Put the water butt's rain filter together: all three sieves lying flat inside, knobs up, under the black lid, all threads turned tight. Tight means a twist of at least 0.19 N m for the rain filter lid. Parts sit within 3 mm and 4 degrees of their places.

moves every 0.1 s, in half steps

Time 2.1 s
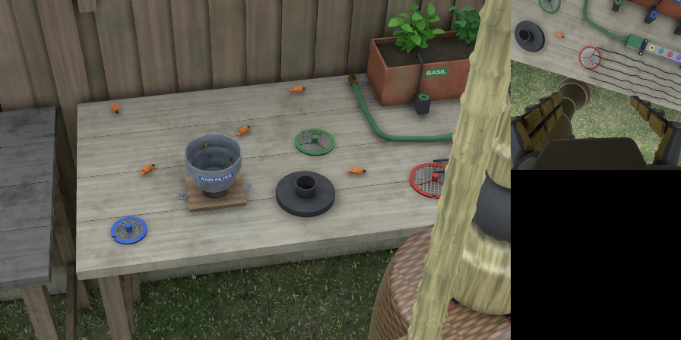C543 R631743576500600500586500550132e610610495

R499496496500500500460
R490498495500500500460
R476502495500498500460
R450508492500496500500
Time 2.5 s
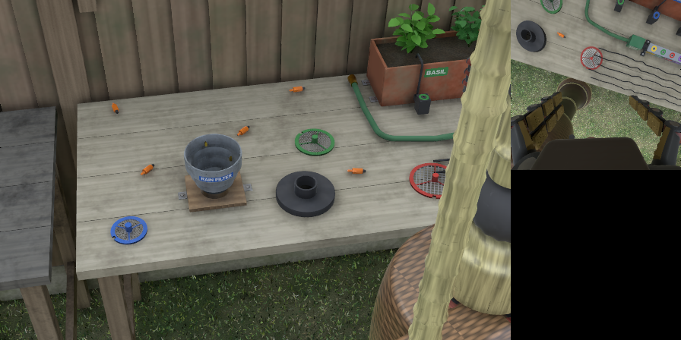C543 R627743575500600500586500551126e609610495

R419512488500494500460
R394518485500492500460
R376522482500490500460
R368524482501488502460
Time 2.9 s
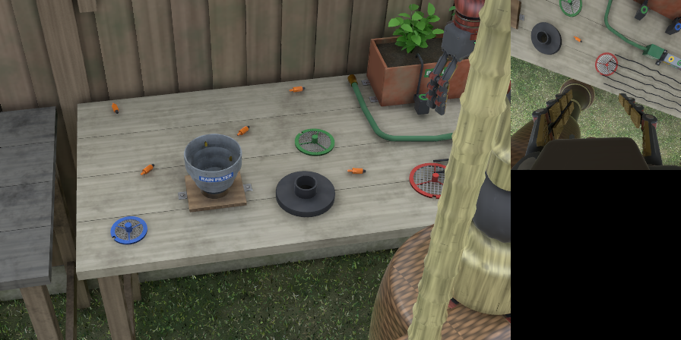C543 R603748573501600500582499557091e602610494

R368524482501488502460
R368524482501490502460
R368526482501490502466
R368526482501490504500
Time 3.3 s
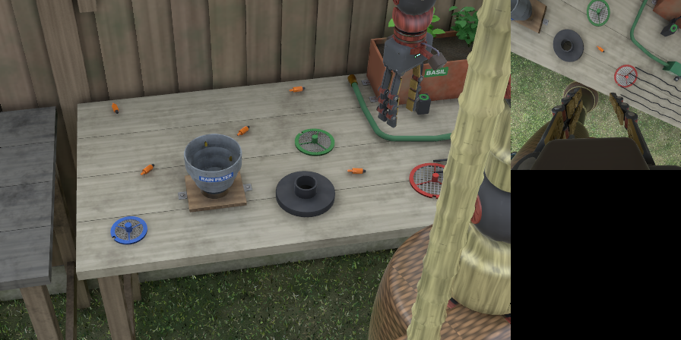C543 R577754570502600500578498562059e591612496

R366526483501490504500
R366524483499488504500
R368524484499488502500
R369524486501490502500
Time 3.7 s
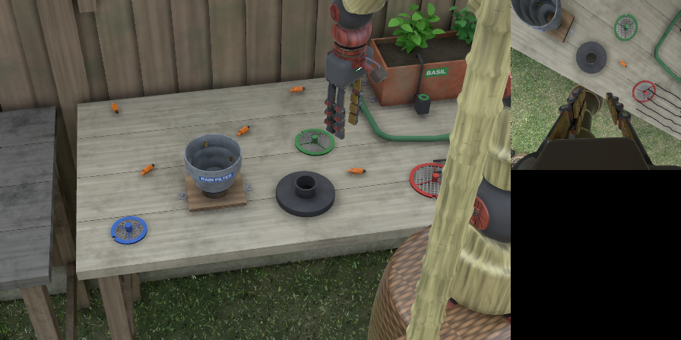C543 R544761566502600500572499569043e578616499

R368526484501490504500
R368526482499490504500
R368524484499488504500
R369524486501488504500
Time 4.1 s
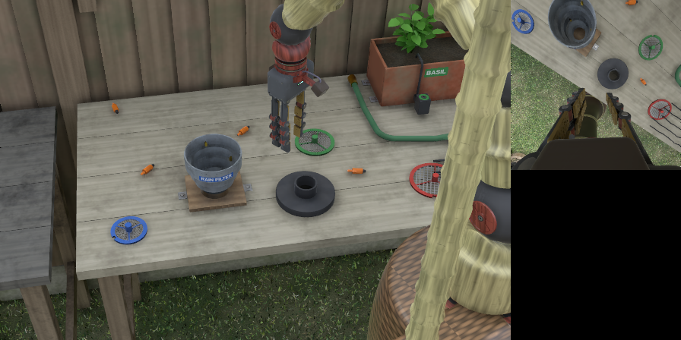C543 R515767562501600500566499575043e562622503

R369526486501490502500
R369526486501490502500
R369526486499490504500
R371524485499488504500
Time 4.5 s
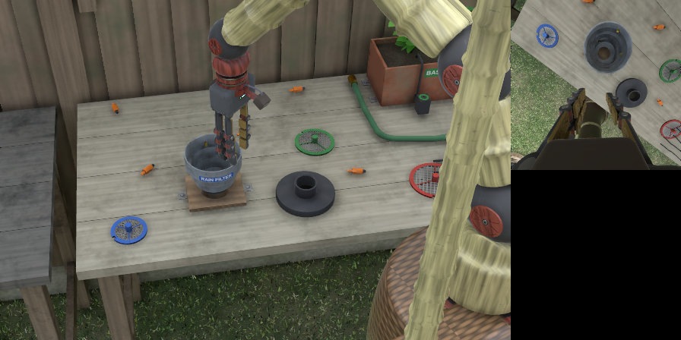C543 R489772559501600500561499579043e545633505

R371524485501488502500
R371526485501490502500
R373530487501490504500
R378536488501490504500
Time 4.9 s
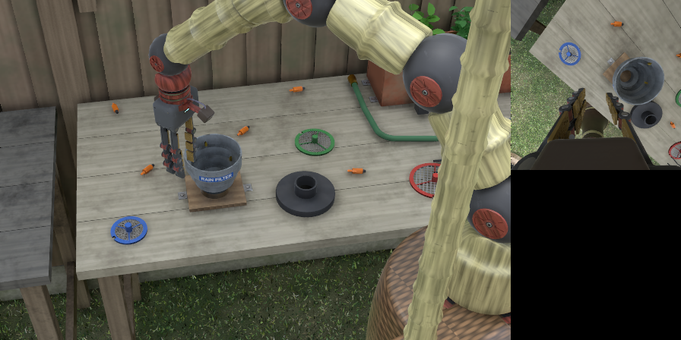C543 R460779556502600500555499584043e528647505

R386542487501490504500
R397554490499490502500
R408564491499490502500
R425576493501492504500
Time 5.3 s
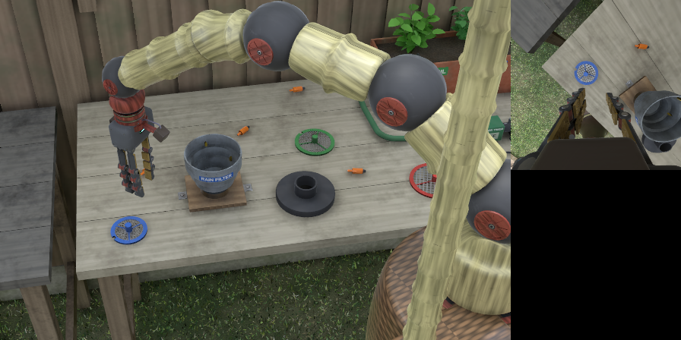C543 R434793553502600499547500588043e513667506

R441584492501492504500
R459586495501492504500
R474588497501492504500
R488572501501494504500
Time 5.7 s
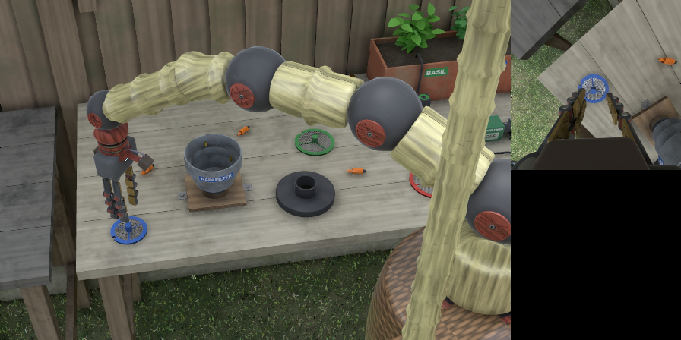C543 R425810552501600500543500590043e505688506

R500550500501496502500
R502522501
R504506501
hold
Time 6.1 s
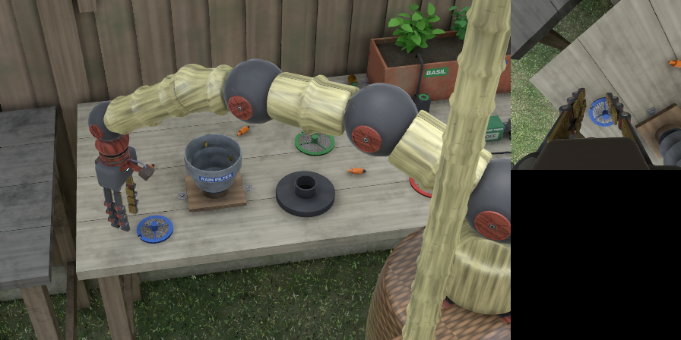C543 R425818552501600500541500591043e504695507

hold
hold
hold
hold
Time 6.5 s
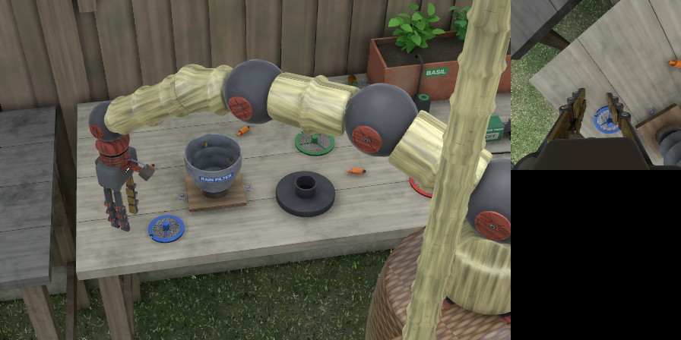C543 R425818552501600500541500591043e504695507

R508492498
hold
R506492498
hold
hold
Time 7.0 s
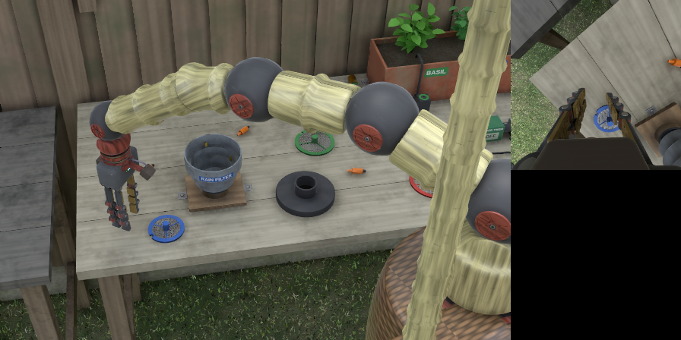C543 R425817552501600500541500591043e505694507

R514494498
R529490498
R551486498501500502500
R570488496
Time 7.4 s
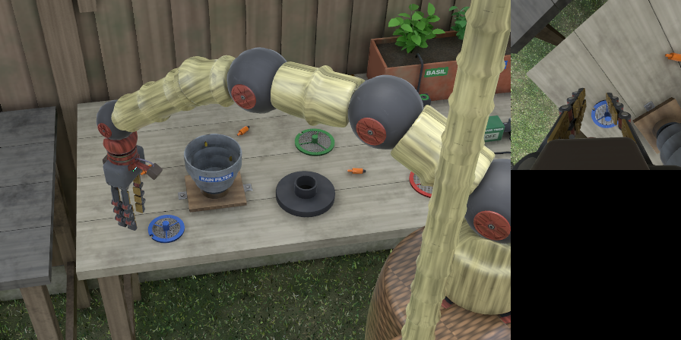C543 R431817552500600500541500591043e507687507

R576494495
R572502496
R555504497
R535504498
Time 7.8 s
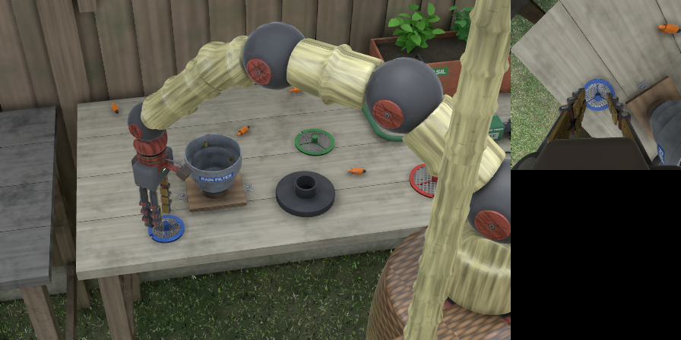C543 R445817551499600500541500591043e513678509

hold
R506496498
hold
hold
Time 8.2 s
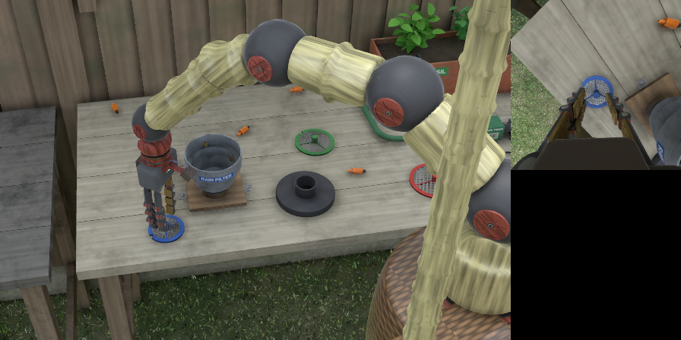C543 R447818551500600500541500591043e513677509

R504508499
R504520501500500500460
R504526501500500500460
R502522501501500502460
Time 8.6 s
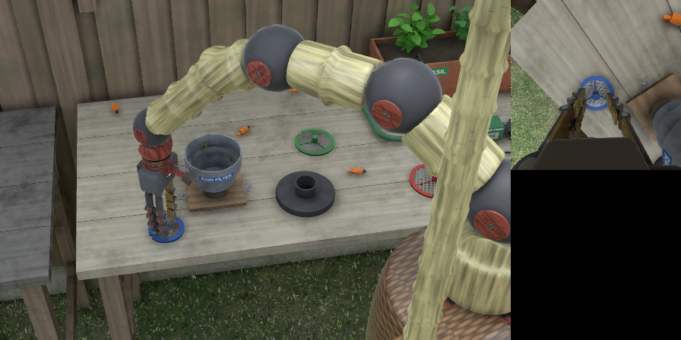C543 R447821551500600500541500591043e512681509

R502512499
R504500499500500500460
hold
hold
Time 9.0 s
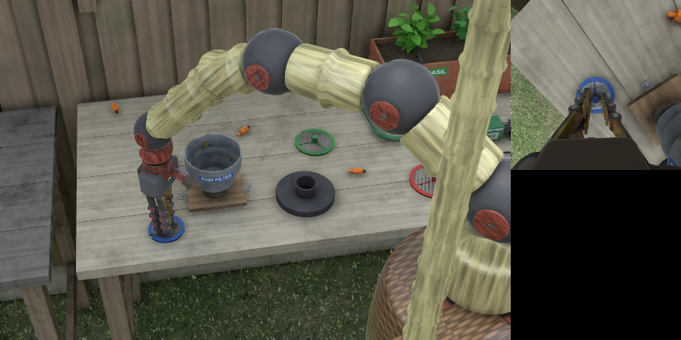C543 R447824552500600500541500591020e512682510

hold
hold
R502486499
R502470499
